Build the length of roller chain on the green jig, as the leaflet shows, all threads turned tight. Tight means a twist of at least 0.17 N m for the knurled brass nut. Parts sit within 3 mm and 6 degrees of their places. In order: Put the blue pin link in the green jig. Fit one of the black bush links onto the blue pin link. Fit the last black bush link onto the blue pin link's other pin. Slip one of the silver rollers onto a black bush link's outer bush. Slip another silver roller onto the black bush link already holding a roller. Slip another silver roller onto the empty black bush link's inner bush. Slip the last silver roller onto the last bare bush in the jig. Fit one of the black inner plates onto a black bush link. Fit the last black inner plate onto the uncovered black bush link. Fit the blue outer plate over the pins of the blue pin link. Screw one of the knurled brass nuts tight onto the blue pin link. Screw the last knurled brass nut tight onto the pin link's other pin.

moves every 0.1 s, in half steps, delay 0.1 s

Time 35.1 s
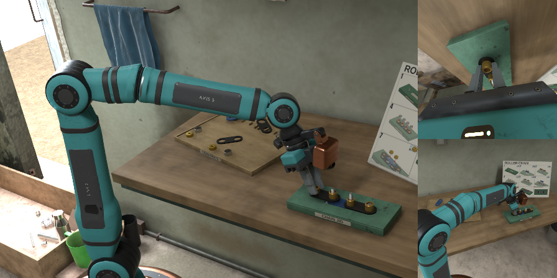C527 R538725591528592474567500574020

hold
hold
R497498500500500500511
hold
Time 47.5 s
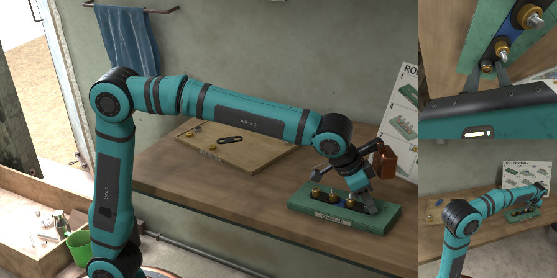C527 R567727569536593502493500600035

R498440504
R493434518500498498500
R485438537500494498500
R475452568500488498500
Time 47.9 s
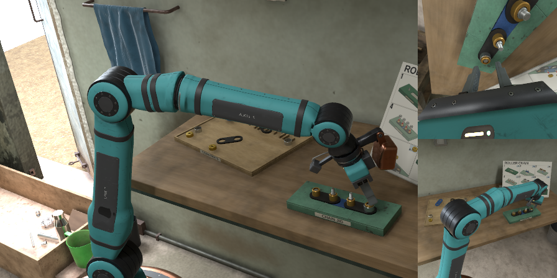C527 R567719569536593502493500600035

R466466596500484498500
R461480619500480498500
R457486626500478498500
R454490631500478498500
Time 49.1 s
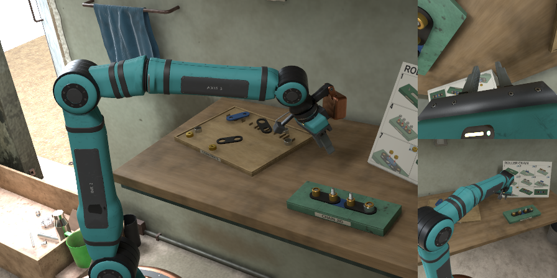C527 R549713626536592515461500592035

R455510631503478499500
R454514631503478499500
R456516631503478499500
R457518630503478499500
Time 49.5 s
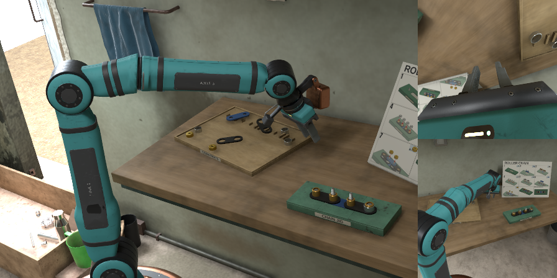C527 R542715647535592520450500586035

R454520629503478499500
R455524629503478499500
R455524628501478498500
R458528624501478498500
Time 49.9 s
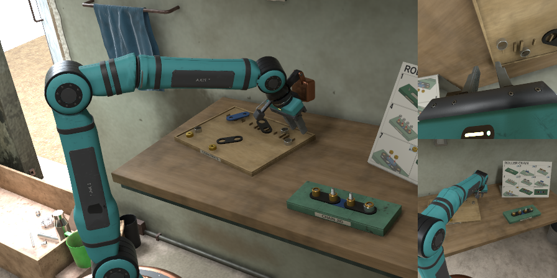C527 R535718669533591525439500579035

R461526618501478498500
R468522594503482500500
R477514569503488500500
R486508537
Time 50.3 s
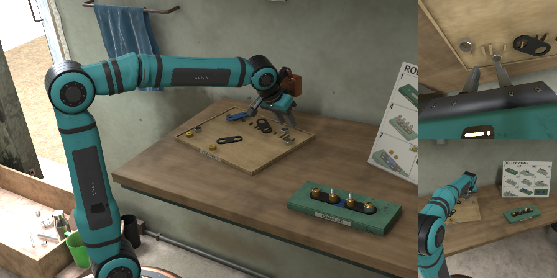C527 R529723688530591528430501572035

R493502518
hold
hold
hold
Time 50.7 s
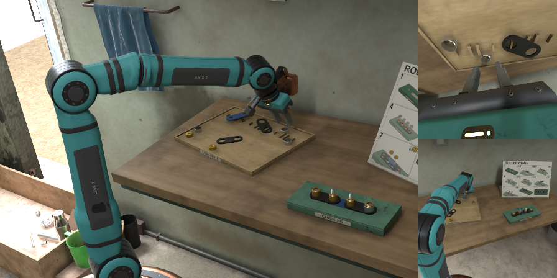C527 R527724693529591530428500570035

hold
hold
R499498499
R500498497
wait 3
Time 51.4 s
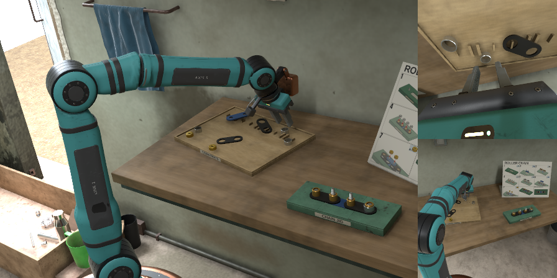C527 R527724693529591530428500570035

hold
R497506500
R499514499
R499526499
R499532499
R499528499
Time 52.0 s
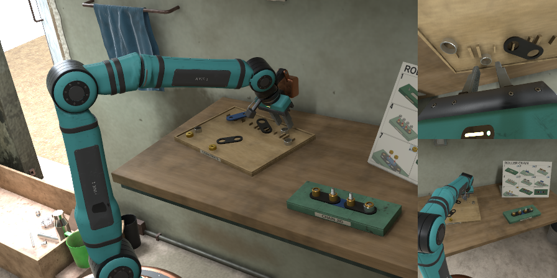C527 R527727693529591530428500570035

R497520500
hold
R497502500
hold
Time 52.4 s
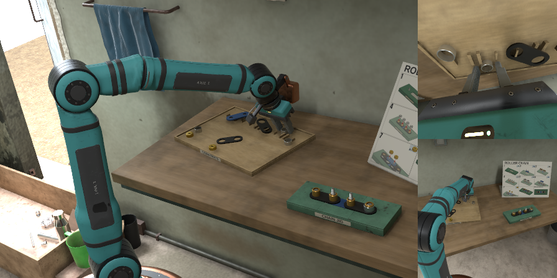C527 R527731693529591530428500570035

R499498499500500500465
hold
hold
hold
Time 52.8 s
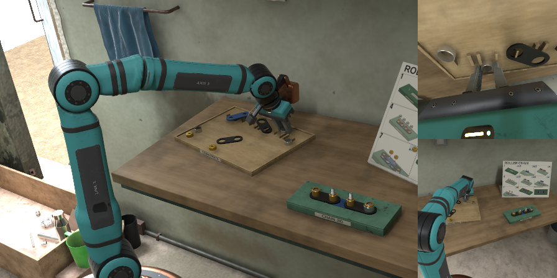C527 R527731693529591530428500570025

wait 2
R499488501
R499478499
R500460492
R503450477500504500500
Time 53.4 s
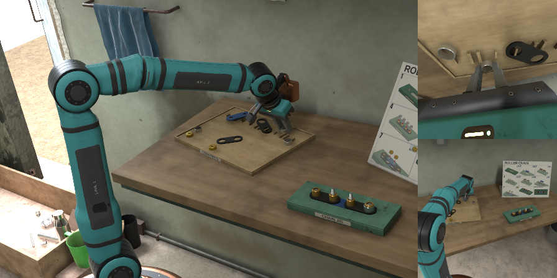C527 R527729693529591530428500570024

R511446451500508500500
R518448424500514500500
R525456398500518500500
R530462382500520500500
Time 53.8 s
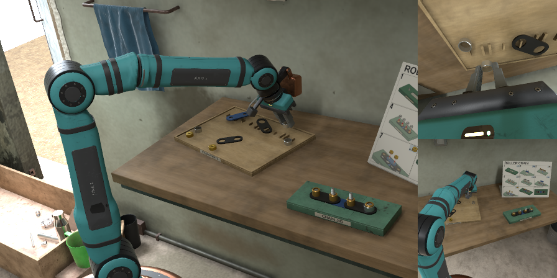C527 R530721684530591529432500573024

R532468375499522499500
R531472371498522499500
R531476371498524499500
R530478370498524499500
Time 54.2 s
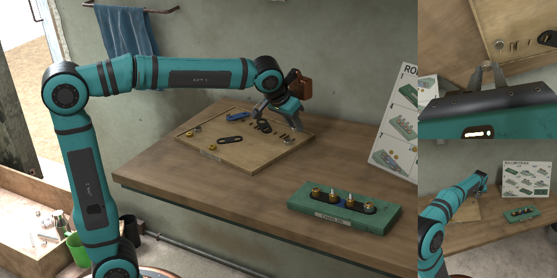C527 R535716664534591525441499581024

R532480371498524499500
R532482370498522499500
R532484370498522499500
R532486369498524499500
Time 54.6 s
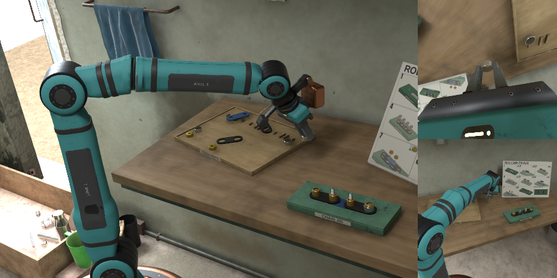C527 R540713643537591521452499588024

R533490368497524501500
R532492369497524501500
R532494368498524499500
R531496368498524499500
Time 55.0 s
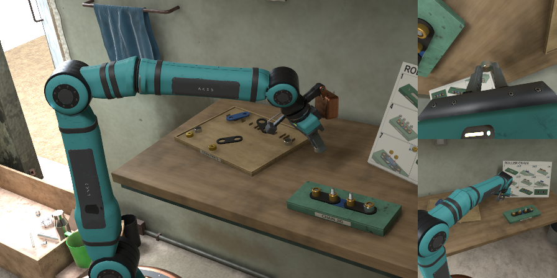C527 R546712621539591515464500593024

R533500369500524500500
R532502369500522500500
R531506370498522499500
R531508372498522500500
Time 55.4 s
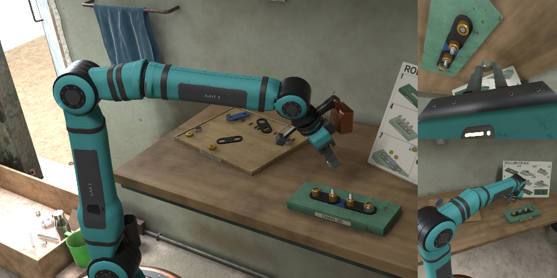C527 R552712600540591511477499597024

R529512381498522500500
R526516395498520500500
R518516424498514500500
R510516453
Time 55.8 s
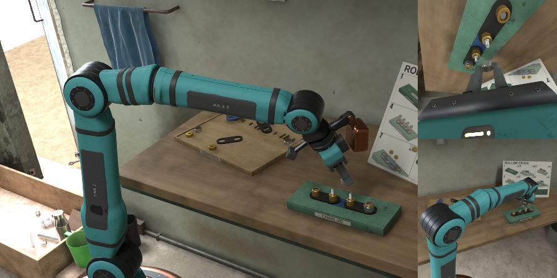C527 R557714580541591505488499599024

R502510478
hold
hold
hold
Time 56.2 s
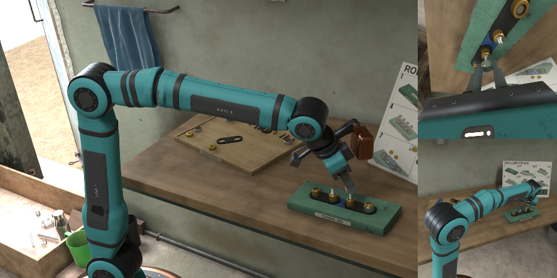C527 R558716576541591504491500600024

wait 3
R496496502
hold
hold
R498498502
R498502500
R498512500
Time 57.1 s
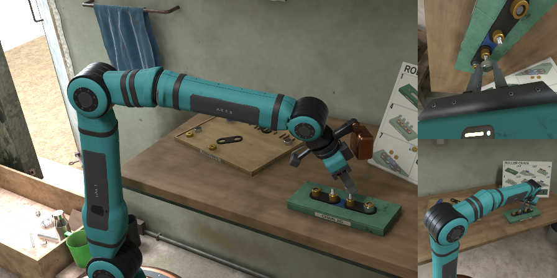C527 R558716576541591504491500600024

R496520500
R496524500
R496524502
R498522502
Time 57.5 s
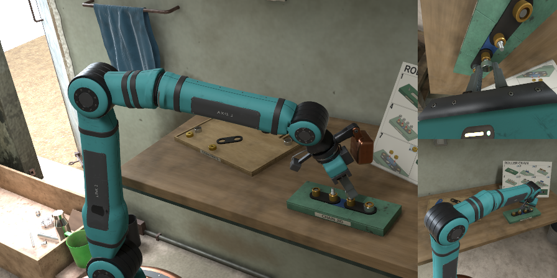C527 R557720576541591504491500600024

R498518502
R498518500
R498520500
R498520500
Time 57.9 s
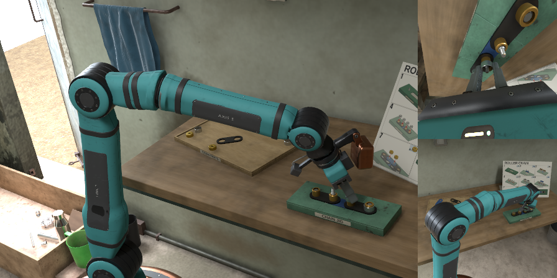C527 R557724576541591504491500600024

R498516500
hold
hold
hold
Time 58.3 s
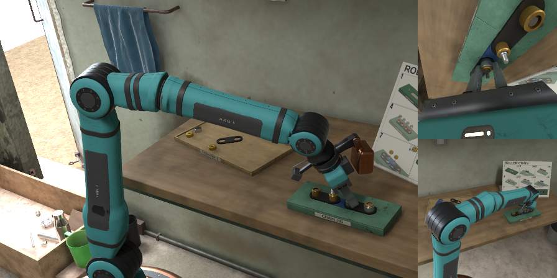C527 R558726576541591504491500600024

R496498500500502498511
hold
hold
R498498502500500500500
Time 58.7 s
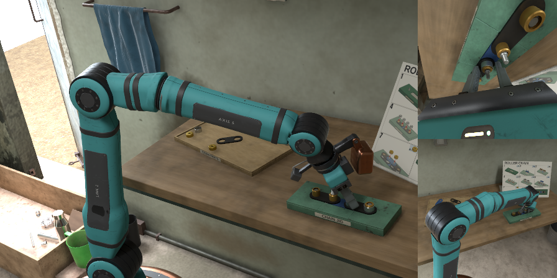C527 R557727576542591504491500600035

R498496502
R498488502
R498476500
R496456500
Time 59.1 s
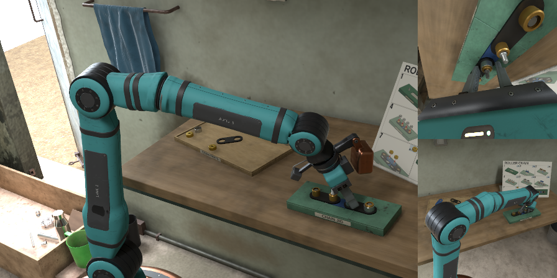C527 R557726576542591504491500600035

R496440504
R484434517
R471440538500502500500
R450454564
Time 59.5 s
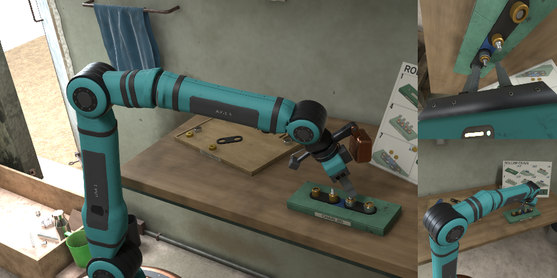C527 R556718578542591504491500600035

R434468587500504500500
R421482604500506502500
R415488610500506502500
R414492613500506502500
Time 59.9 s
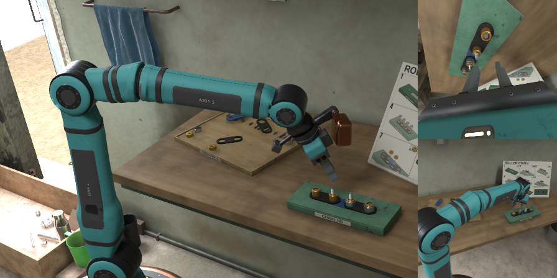C527 R546713592541591502494500600035

R413492613
R414494614500504500500
R413494615502506500500
R414498613
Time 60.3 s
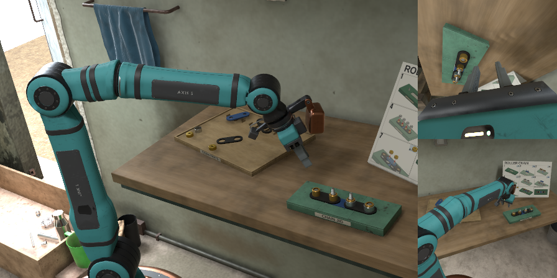C527 R532712610541591501497501600035

R413500614502506502500
R414500615
R415500615500506502500
R414502614
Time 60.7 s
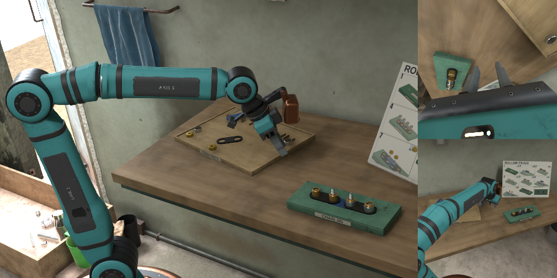C527 R519712629541591500500500600035

R415504612500506502500
R414508613502506502500
R414508612
R416510613502504502500
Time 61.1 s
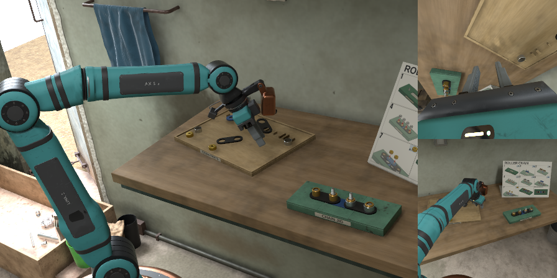C527 R505713648540592498504501600035

R415510614502504502500
R415512614502506502500
R416514613502506502500
R415514613502506502500
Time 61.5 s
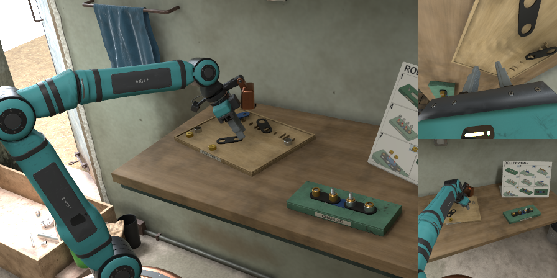C527 R491715667540592497507501600035

R416516612
R415518613500504502500
R416520614500504502500
R416520614500506504500
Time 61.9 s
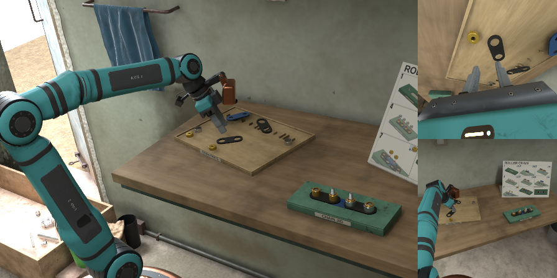C527 R477718685539592496510501600035

R417522613502506504500
R419522609
R424522602502504502500
R436518583
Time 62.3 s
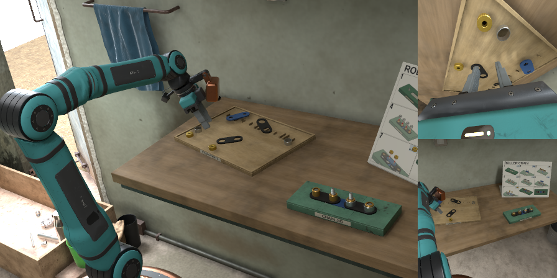C527 R464722704538592495513500599035

R454514561500504502500
R473508536500502502500
hold
hold
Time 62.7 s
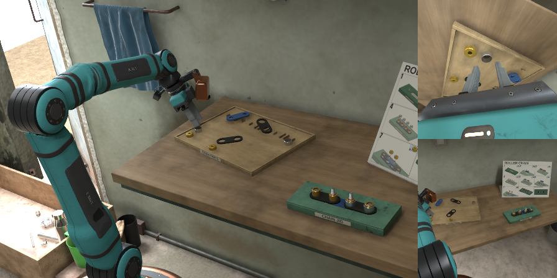C527 R457724713538592494515500599035

hold
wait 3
R502498498
R501498496
hold
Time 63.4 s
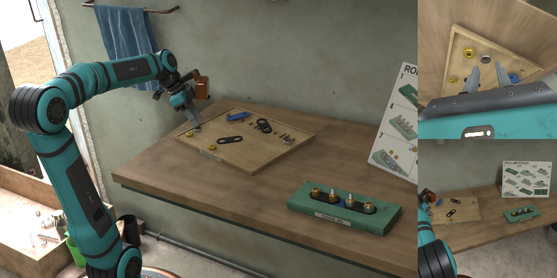C527 R456725714538593494514500599035

hold
hold
hold
R500506498
R498516498
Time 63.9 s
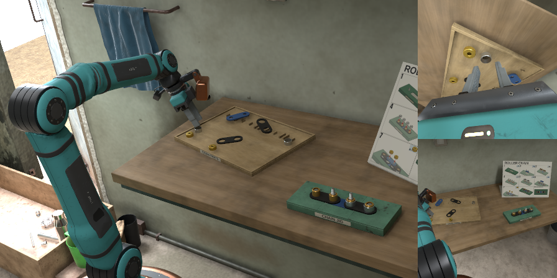C527 R457725713538593494514500599035

R498526498
R498532500
R500528500
R500520500
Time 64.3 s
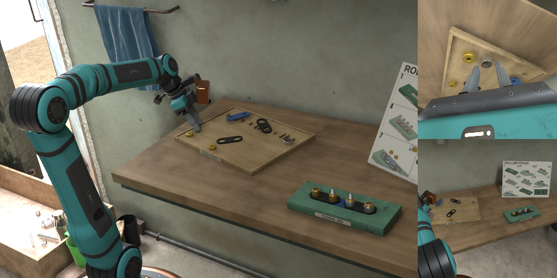C527 R457729714538593494514500599035

hold
hold
hold
R498498498500500500465
hold
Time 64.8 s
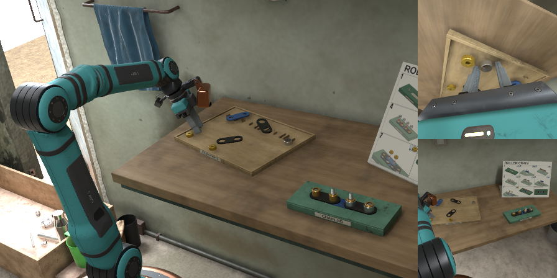C527 R457731714538593494514500599035

hold
hold
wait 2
R500488498
R499478496
